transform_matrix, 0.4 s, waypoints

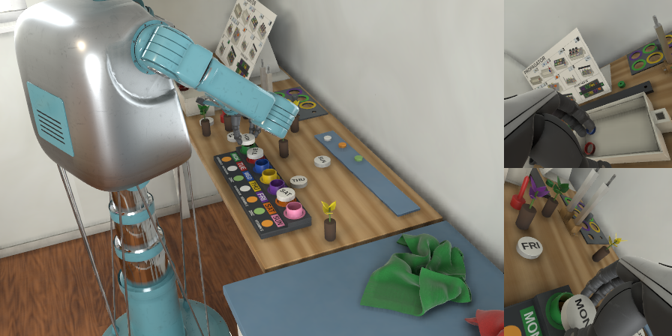R 401 -56 87, -1 0 -100, 100 10 -1, 43, tips 15 17 125, 22 75 125, 4 75 125. L 472 400 243, 0 0 -100, -100 -8 0, 47, tips 15 -16 125, 21 -78 126, 4 -78 126. Base. Camera -688 -1311 983, 56 64 -52, 72 -69 -8
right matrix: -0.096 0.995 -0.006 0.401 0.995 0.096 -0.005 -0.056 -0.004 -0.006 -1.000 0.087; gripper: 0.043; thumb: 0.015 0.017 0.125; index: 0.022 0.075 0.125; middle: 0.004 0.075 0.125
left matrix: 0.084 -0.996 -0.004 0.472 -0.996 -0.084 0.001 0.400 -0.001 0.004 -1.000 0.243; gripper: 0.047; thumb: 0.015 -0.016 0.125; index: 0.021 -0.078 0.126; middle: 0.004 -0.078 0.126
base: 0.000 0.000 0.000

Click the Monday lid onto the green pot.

right matrix: -0.096 0.995 -0.003 0.418 0.995 0.096 -0.002 -0.043 -0.002 -0.003 -1.000 0.075; gripper: 0.029; thumb: 0.016 0.031 0.122; index: 0.021 0.066 0.123; middle: 0.004 0.070 0.124
left matrix: 0.084 -0.996 -0.003 0.471 -0.996 -0.084 0.000 0.400 0.000 0.003 -1.000 0.243; thumb: 0.015 -0.015 0.125; index: 0.021 -0.077 0.126; middle: 0.004 -0.078 0.125
